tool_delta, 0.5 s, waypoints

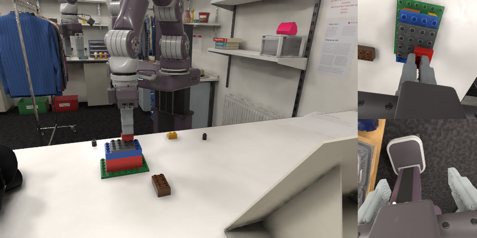R -449 94 1048, 0 100 0, -77 0 64, 94. L -135 252 599, 0 100 -1, -32 1 95, 9. Base. Camera 364, 1 34 94, 100 -3 0

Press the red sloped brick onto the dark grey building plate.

R500500500500500500500 L500500509501500500492 B500500500
